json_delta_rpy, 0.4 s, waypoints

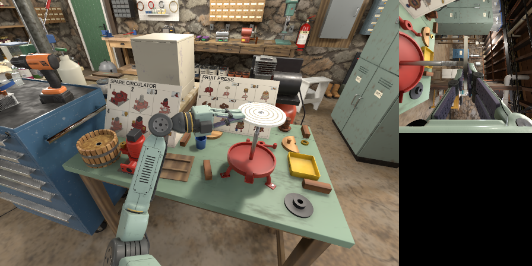R 742 108 278, 60 -80 -2, 1 -2 100, 7. Base. Camera 237 33 564, 75 31 -58, 38 -92 0

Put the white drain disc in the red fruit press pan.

{"arm": {"position": {"x": -0.8, "y": 0.3, "z": -113.7}, "rotation": {"roll": 0.4, "pitch": 0.1, "yaw": 0.0}, "grip": 0.00}}
